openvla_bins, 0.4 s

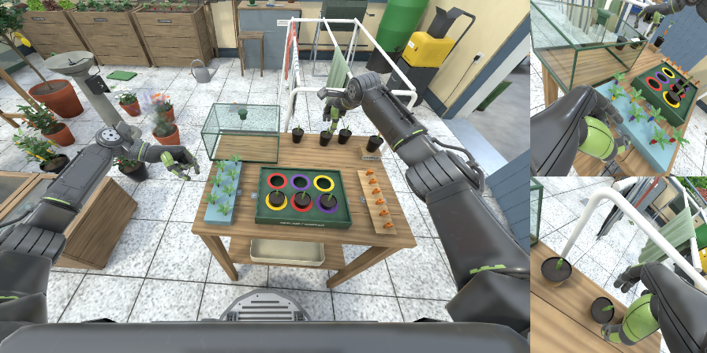R 246 -200 731, 0 62 78, -2 -78 62, 60, tips 15 10 124, 24 84 125, 7 84 125, -10 40 66, -22 39 60. L -227 -8 594, 65 76 8, -57 55 -61, 10, tips 15 -29 124, 16 -64 125, 6 -43 75, -10 -40 66, -21 -39 60. Base. Head 0 52. Camera 550, 0 -62 -78

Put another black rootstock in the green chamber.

129 146 152 130 129 127 169 128 127 128 127 129 128 128 129 128 128 128 128 128 128 128 128 128 128 128 128 128 27 128 128 128 128 128 128 128 128 128 128 128 128 128 128 128 128 128 128 128 128
